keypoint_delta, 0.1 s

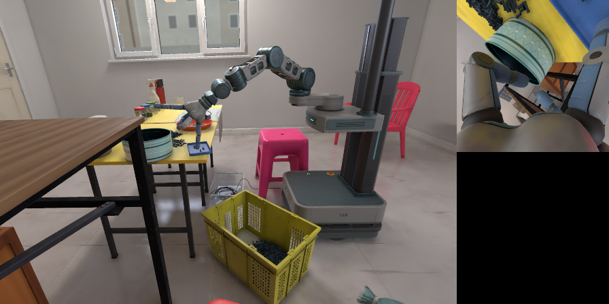R -239 263 961, -78 62 -11, 14 0 -99, 26, tips 0 -23 128, 124 0 138, 0 23 127, -124 0 138. Camera 997, -1 36 93, 100 3 0

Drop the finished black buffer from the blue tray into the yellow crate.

R479497528499501504500501495t500500500i501500500m500500500r500500499
